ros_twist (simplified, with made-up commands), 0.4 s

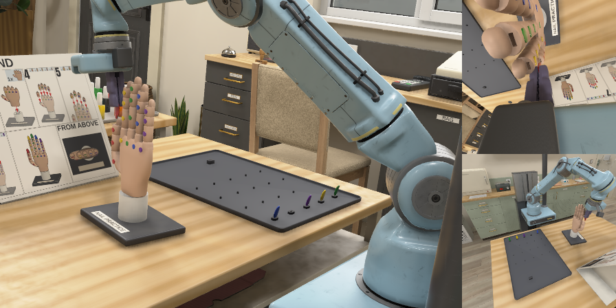R 619 141 228, -20 0 -98, 17 98 -3, 1. Base. Camera -269 901 466, 60 -75 -27, -76 -64 10

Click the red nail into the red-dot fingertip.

twist: {linear: {x: -0.001, y: 0.000, z: -0.013}, angular: {x: 0.00, y: 0.00, z: 0.02}}
gripper: {position: 0.000}
cmd_vel: {linear: {x: 0.000, y: 0.000}, angular: {z: 0.000}}
